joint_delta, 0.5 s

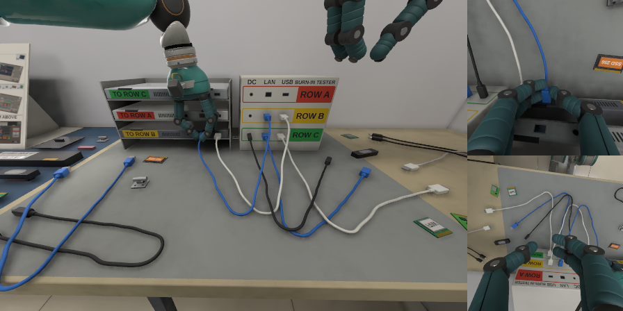R joints 104 68 -58 121 101 -98 -20, 414 -155 223, 9 1 -100, -15 99 -1, 23, tips 0 -21 145, 12 19 147, -12 19 147. L joints 91 44 -64 84 82 -84 -38, 559 82 59, 5 -13 -99, 10 99 -13, 5, tips 0 14 144, 12 -5 146, -12 -11 146. Torso joints 433. Base. Head 0 29. Camera 193 0 196, 88 0 -48, 0 -100 0

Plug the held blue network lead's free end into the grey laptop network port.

R495499497500497503498499t500500500i500500500m500500500 L501503489507498513509495t500493496i500500498m500504498 T502 B500500500 E499500
